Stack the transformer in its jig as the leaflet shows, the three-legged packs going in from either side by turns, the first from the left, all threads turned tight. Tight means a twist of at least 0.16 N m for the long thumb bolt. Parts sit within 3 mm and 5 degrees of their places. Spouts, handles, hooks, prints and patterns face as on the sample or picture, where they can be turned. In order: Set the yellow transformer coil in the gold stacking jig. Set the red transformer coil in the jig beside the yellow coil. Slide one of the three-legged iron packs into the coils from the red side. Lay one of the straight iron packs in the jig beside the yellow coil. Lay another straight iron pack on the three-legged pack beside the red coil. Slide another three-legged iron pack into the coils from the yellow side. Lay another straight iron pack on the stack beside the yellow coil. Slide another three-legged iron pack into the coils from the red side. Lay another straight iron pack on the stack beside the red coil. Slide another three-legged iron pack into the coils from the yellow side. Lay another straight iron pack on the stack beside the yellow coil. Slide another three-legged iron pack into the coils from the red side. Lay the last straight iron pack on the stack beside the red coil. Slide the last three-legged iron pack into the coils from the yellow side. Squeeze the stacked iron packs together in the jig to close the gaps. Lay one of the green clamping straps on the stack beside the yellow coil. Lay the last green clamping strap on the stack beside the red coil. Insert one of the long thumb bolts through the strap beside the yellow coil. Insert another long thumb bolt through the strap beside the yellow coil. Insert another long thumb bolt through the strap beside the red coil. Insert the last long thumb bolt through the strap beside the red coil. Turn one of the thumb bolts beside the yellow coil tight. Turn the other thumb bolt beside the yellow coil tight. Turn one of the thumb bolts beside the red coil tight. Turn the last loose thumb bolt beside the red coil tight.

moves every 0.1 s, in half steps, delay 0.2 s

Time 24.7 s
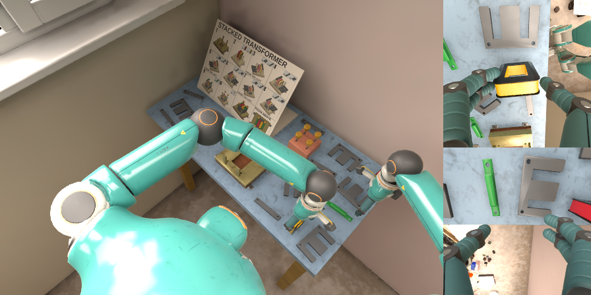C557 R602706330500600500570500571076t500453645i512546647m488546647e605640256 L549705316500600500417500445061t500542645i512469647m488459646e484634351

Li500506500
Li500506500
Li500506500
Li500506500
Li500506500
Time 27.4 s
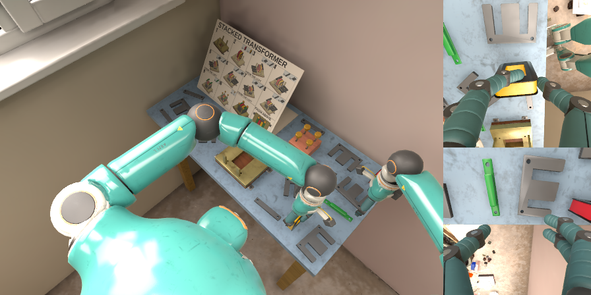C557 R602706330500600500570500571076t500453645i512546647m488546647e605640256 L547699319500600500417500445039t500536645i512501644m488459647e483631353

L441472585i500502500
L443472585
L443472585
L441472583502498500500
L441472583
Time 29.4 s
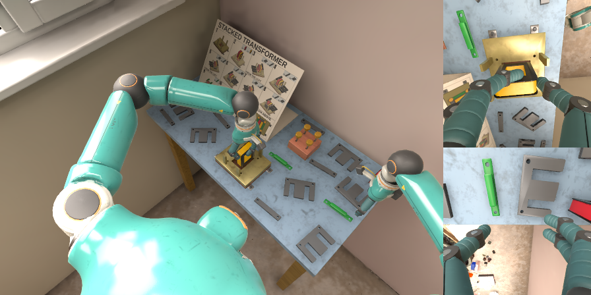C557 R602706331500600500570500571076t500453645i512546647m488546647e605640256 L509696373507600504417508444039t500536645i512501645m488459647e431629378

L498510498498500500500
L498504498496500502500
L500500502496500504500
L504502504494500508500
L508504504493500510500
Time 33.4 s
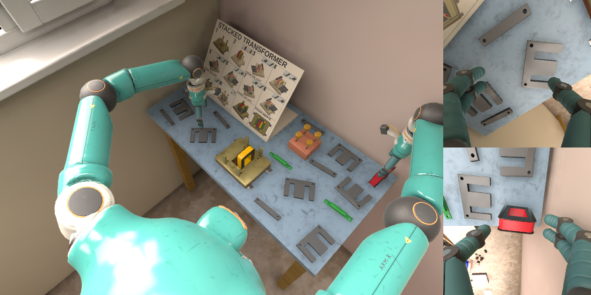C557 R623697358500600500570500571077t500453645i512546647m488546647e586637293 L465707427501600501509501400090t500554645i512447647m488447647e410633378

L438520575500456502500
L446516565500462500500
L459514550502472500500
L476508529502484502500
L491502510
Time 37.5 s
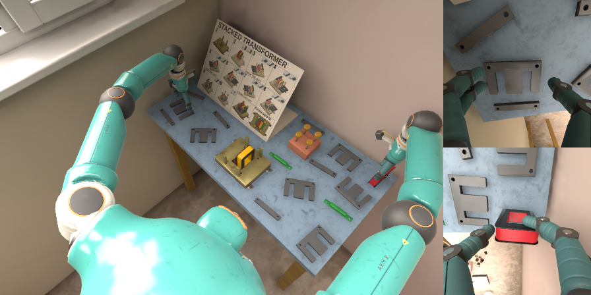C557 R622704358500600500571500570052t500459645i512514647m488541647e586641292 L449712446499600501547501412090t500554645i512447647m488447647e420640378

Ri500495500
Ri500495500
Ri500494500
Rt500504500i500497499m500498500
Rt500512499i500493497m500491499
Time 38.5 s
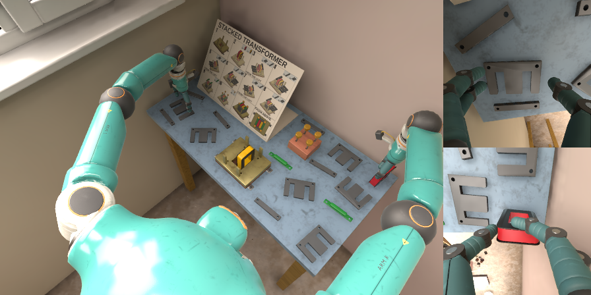C557 R622704358500600500571500570039t500465645i512499643m488542647e586641292 L449712446499600501547501412090t500554645i512447647m488447647e420640378

Ri500497499
hold
R500494500
R500482500
R488468503
R464460506
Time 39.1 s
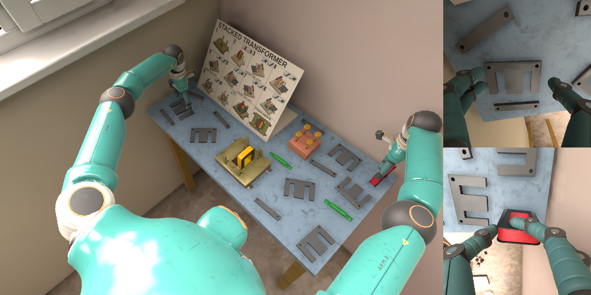C557 R622703358500600500571500570039t500465645i512499644m488542647e586640292 L449712446499600501547501412090t500554645i512447647m488447647e420640378

R437460510500498500500
R415468515i500498500
R401476518500498500500
R399478518498496500500
R399478518
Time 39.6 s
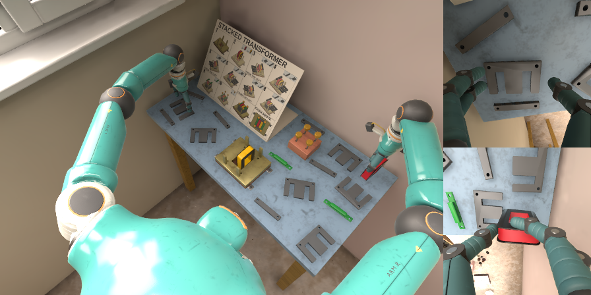C557 R607694361501600500570499571039t500465645i512499644m488542647e590636287 L449712446499600501547501412090t500554645i512447647m488447647e420640378

R397478520500498502500
R399478520500496502500
R399478520
R399478518500498500500
R399476518500496500500
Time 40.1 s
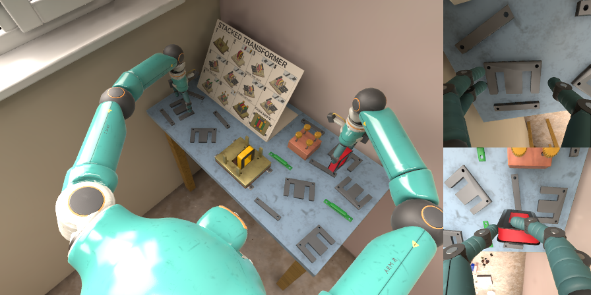C557 R582689366501600500568500573039t500465645i512499644m488542647e587635291 L449712446499600501547501412090t500554645i512447647m488447647e420640378

R399478520
R399478520500498502500
R401478518500496502500
R401476520i500499500
R399478520500498500500
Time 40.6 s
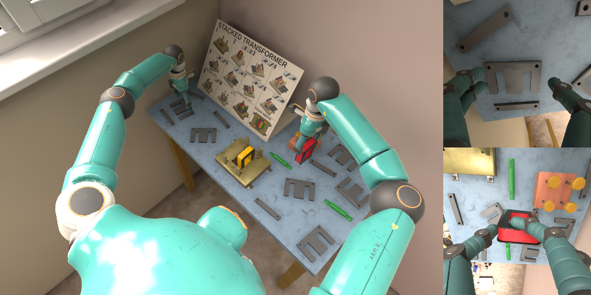C557 R551683372500600500566500575039t500465645i512499644m488542647e575632303 L449712446499600501547501412090t500554645i512447647m488447647e420640378

R399478518500496500500
R401478518
R403480518500498500500
R411486517500498500500
R425494514
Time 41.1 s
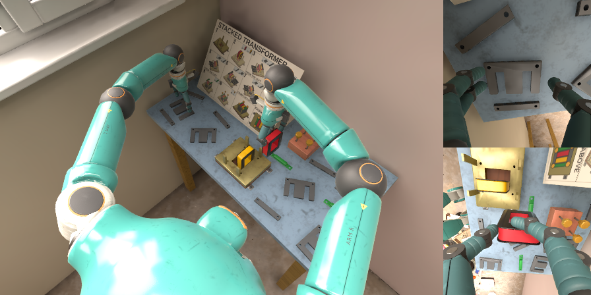C557 R524677377500600500564500577039t500465645i512500645m488542647e557628313 L449712446499600501547501412090t500554645i512447647m488447647e420640378

R439506513502498500500
R449520511
R461538508500498500500
R476558505i500500501m500476495
R490570499
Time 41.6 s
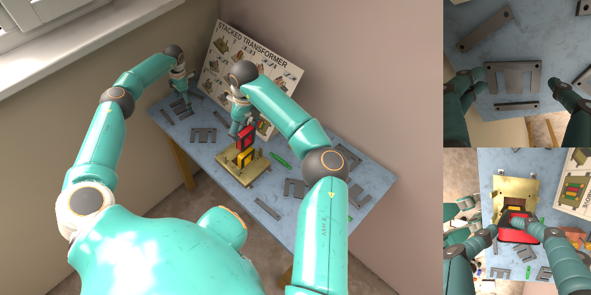C557 R507678380500600500563500578039t500465645i512500645m488542647e545628317 L449712446499600501547501412090t500554645i512447647m488447647e420640378

R498592494i500491494m500478498
R506586492
R508554492
hold
Rt500514497i500496499
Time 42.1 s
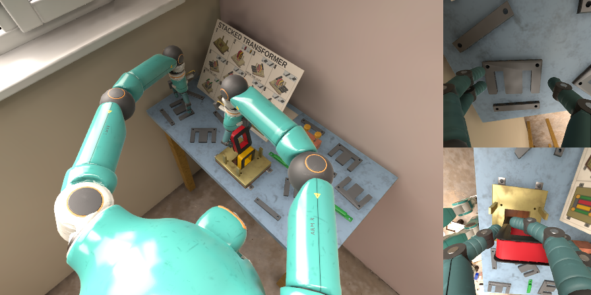C557 R502690382501600501561498579035t500469644i512497642m488546645e541634318 L448713446499600500547501412090t500554645i512447647m488447647e420641378

hold
R510532493498502504500
R508526494
R504518496500502502500
R502510498
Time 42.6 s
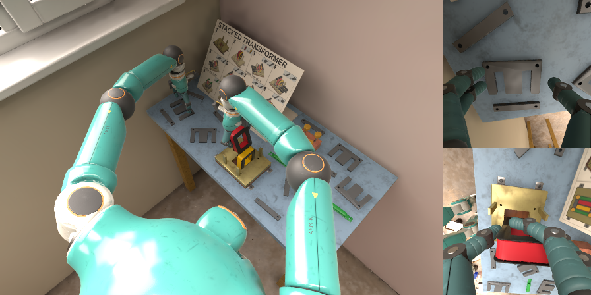C557 R502690382502600501561498579035t500470644i512497642m488546645e540633318 L448713446499600500547501412090t500554645i512447647m488447647e420641378

R502504500
R502502500502500502500
R500500500
Rt500516496i500499499m500477497 L500500500
hold
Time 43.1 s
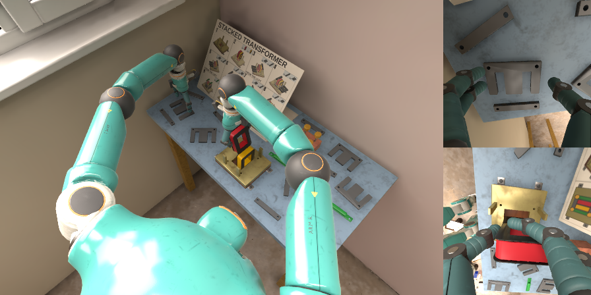C557 R502689383503600501561498579035t500468644i512495641m488545646e539633318 L449712446499600501547501412090t500554645i512447647m488447647e420640378

hold
hold
R496502508i500500501
R489502515
R483506517504500504500
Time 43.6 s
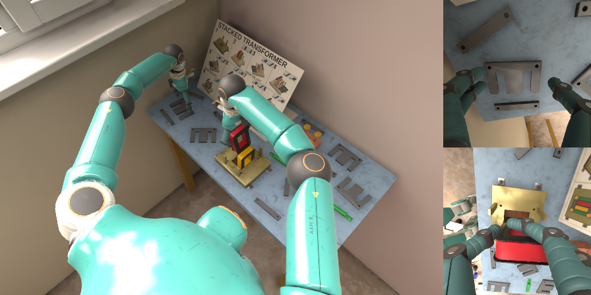C557 R501689383502600501561497579035t500468644i512494641m488545646e539633318 L449712446500600501547501412090t500554645i512447647m488447647e420640378

R481510517508500506500i500497498m500477497
R483518515513502511500
R483524515517502515500
R487530511515500515500e528536494
R490530505511500511500
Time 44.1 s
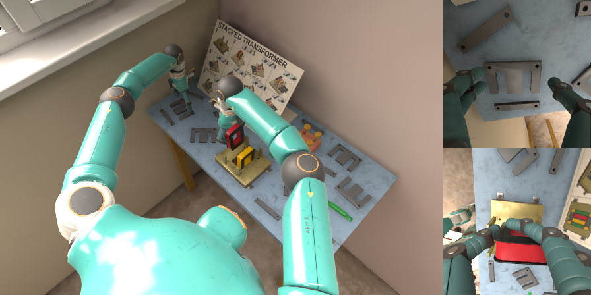C557 R497693388495599511562495578034t500468644i512492640m488545646e539636318 L449712446500600501547501412090t500554645i512447647m488447647e420640378

R494532502508500508500
R498532498506500506500
R500532496506500506500
R500528498506500504500
R500518498
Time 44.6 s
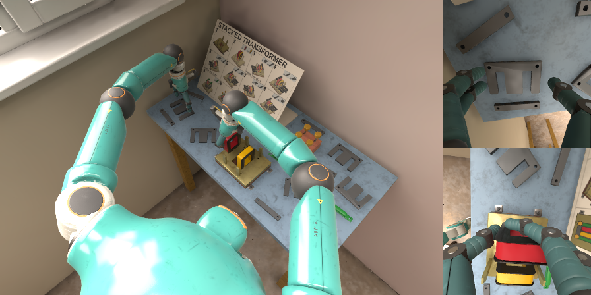C557 R495702389487597519562494578033t500468644i512492640m488545646e545644316 L449712446500600501547501412090t500554645i512447647m488447647e420640378

hold
hold
hold
R500504502496500500500t500508498m500488499
R502506504494500498500t500501500m500500501
R502504506t500498500i500502500m500501500
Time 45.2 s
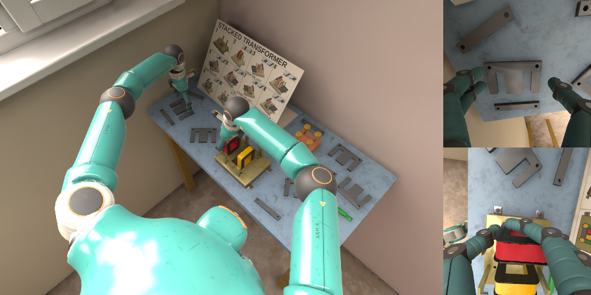C557 R495704389486597520563493578033t500468644i512492640m488545646e545645316 L449712446499600501547501412090t500554645i512447647m488447647e420640378

R502502504500500498500t500497500i500503500m500502500
R504502502t500496500i500505501m500503500
Rt500494500i500514503m500506500
Ri500525506m500504500
Rt500499501i500530506m500501500
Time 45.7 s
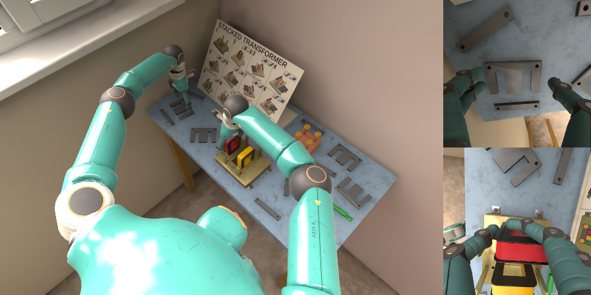C557 R495705390488598518562494578039t500465645i512494640m488548647e543645316 L449712446499600501547501412090t500554645i512447647m488447647e420640378

Ri500529504m500496500
Ri500521502m500494500
Rt500501500i500513500m500493500
Ri500507500m500493500
R500502500t500494500i500510500m500499500
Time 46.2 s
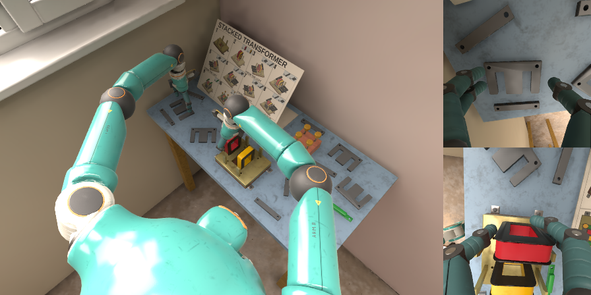C557 R496705390488598518563494578060t500462645i512531647m488548647e543645316 L449712446499600501547501412090t500554645i512447647m488447647e420640378

Rt500488500i500514500m500507500
Rm500509500
Rm500505500
Rm500499500
Rm500496500
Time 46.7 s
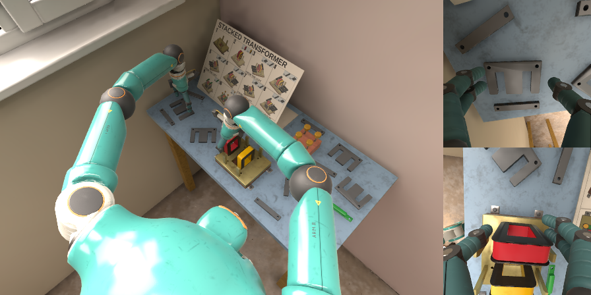C557 R496705390488598518563494578079t500452645i512546647m488551647e543645316 L449712446499600501547501412090t500554645i512447647m488447647e420640378

hold
hold
R502482500
R506462498496500498500
R508448498486500491500
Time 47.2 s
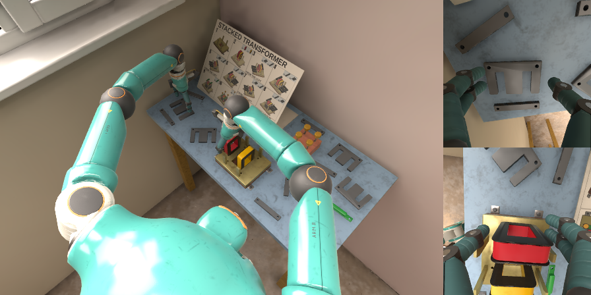C557 R496705390488598518563494578080t500451645i512548646m488548647e543645316 L449712446499600501547501412090t500554645i512447647m488447647e420640378

R508446496479500485500i500499500
R504450498477502483500t500504500i500496500m500497500
R504460498481502485500t500502500i500499500m500498500
R502476498488500491500t500505500i500496500m500496500
R502492498496500498500t500499500i500501500m500500499
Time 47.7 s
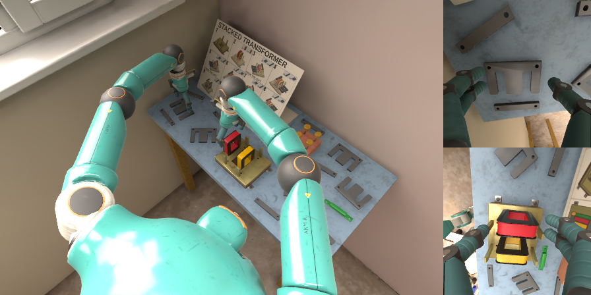C557 R498691389498600503563499578077t500452645i512546646m488547647e528633319 L449712446499600501547501412090t500554645i512447647m488447647e420640378

Rt500499500m500501500
Rm500501500
R500502502
R498512506500502500500
R494522508
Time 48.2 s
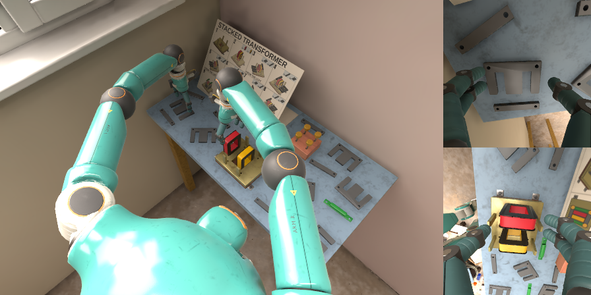C557 R498689388500600500563500578077t500453645i512546646m488546647e526633319 L449712446499600501547501412090t500554645i512447647m488447647e420640378

R494526504
R498526502
R502522500
R502516500
R500508502
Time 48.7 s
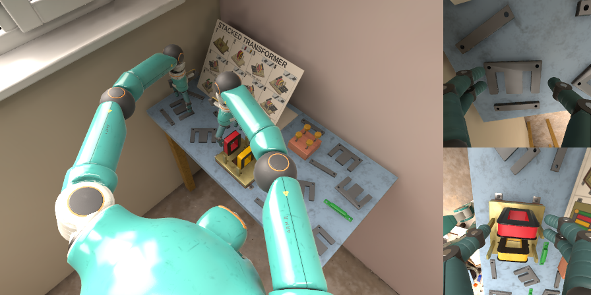C557 R497695389500600499564501577077t500453645i512546646m488546647e522636319 L449712446499600501547501412090t500554645i512447647m488447647e420640378

hold
hold
Rt500504500i500495500m500496500
Rt500505500m500495500
Ri500495500m500495500
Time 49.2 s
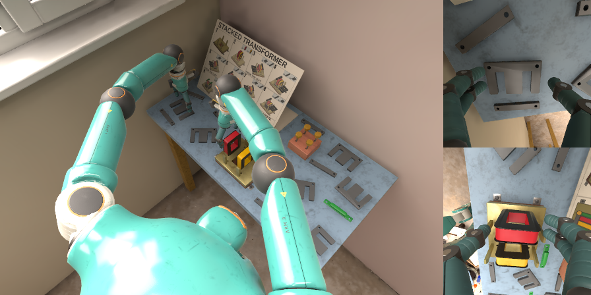C557 R497697390500600500564500577077t500453645i512546646m488546647e521636319 L449712446499600501547501412090t500554645i512447647m488447647e420640378

Rt500505500i500495500m500495500
Rt500505500i500495500m500495500
Rt500505500i500495500m500495500
Rt500499500i500495500m500499500
Rt500499500i500495500
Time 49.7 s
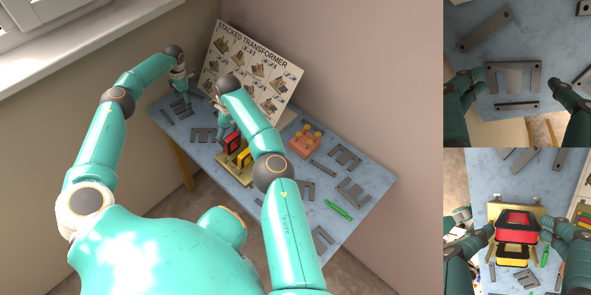C557 R497697390500600500564500577063t500459645i512539646m488540647e521636319 L449712446499600501547501412090t500554645i512447647m488447647e420640378

Ri500495500
Ri500495500
Ri500495500
Ri500495500
Ri500495500
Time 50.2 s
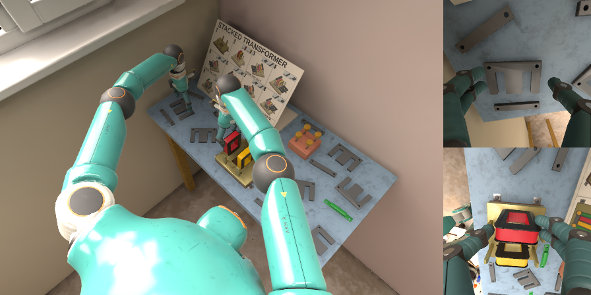C557 R497697390500600500564500577061t500458646i512532647m488540647e521636319 L449712446499600501547501412090t500554645i512447647m488447647e420640378

Ri500495500
Ri500495500
Ri500495500
Ri500495500
Ri500495500
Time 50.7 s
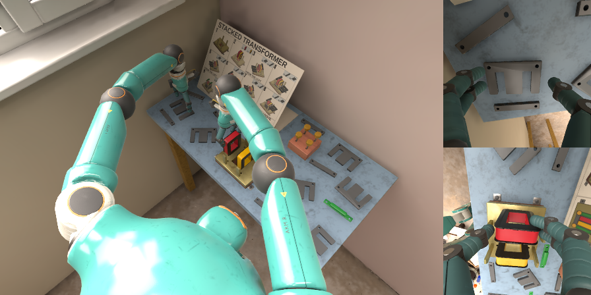C557 R497697390500600500564500577058t500458646i512525646m488540647e521636319 L449712446499600501547501412090t500554645i512447647m488447647e420640378

Ri500495500
Ri500495500
Ri500495500
Ri500495500
Ri500495500
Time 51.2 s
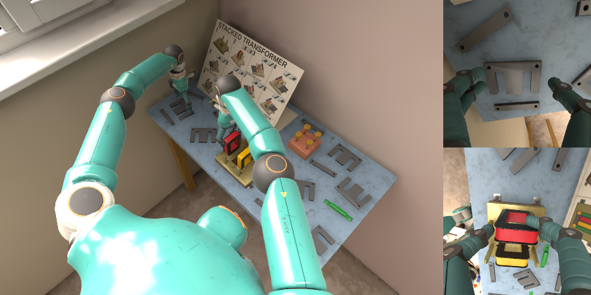C557 R497697390500600500564500577054t500458646i512518647m488540647e521636319 L449712446499600501547501412090t500554645i512447647m488447647e420640378

Ri500495500
Ri500495500
Ri500495500
Ri500495500
Ri500495500
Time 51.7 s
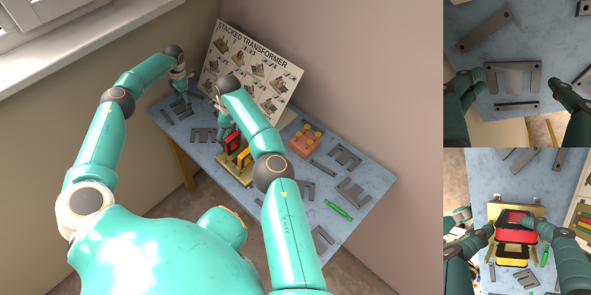C557 R497697390500600500564500577050t500458646i512511647m488540647e521636319 L449712446499600501547501412090t500554645i512447647m488447647e420640378

Ri500495500
Rt500505500i500498499m500497500
Rt500513498i500494496m500491499
Rt500520497i500489494m500485498
Rt500520496i500489494m500483497
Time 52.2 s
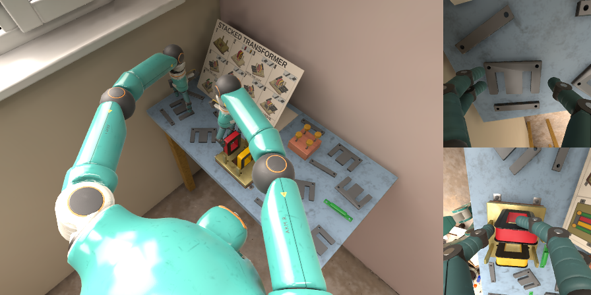C557 R497697390500600500564500577045t500460646i512505646m488540647e521636319 L449712446499600501547501412090t500554645i512447647m488447647e420640378

Rt500520496i500491497m500479497
Ri500495499m500477496
hold
Ri500497499
hold
R500488500
R502472498
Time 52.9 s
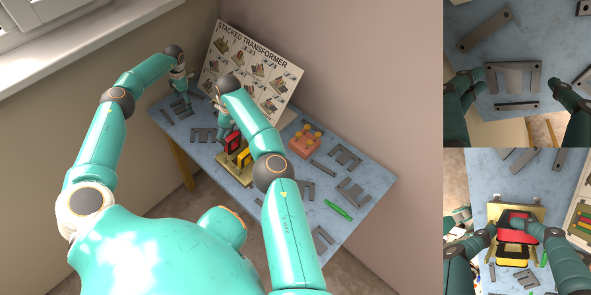C557 R497697390500600500564500577039t500464645i512498643m488540647e521636319 L449712446499600501547501412090t500554645i512447647m488447647e420640378

R506450492
R511438485500500498500
R513460477i500498500
R514496473
R511534481
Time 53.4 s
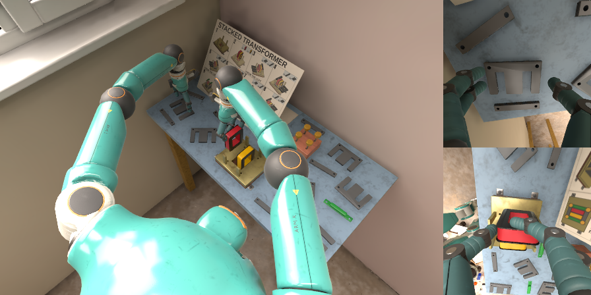C557 R499686387501600500563499577039t500464645i512499644m488541647e531631319 L449712446500600501547501412090t500554645i512447647m488447647e420640378

R505550490
R500538496
hold
hold
hold
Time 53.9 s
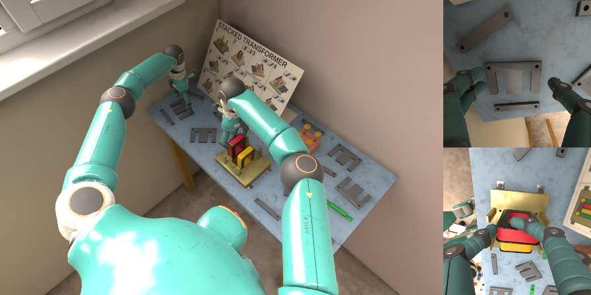C557 R501694384501600500564500577039t500464645i512499644m488541647e536636319 L449712446499600501547501412090t500554645i512447647m488447647e420640378

R503502488504500492500
R507506476507500484500i500499499
R507510478507500486500
R505510486505500490500
R500508492500500496500
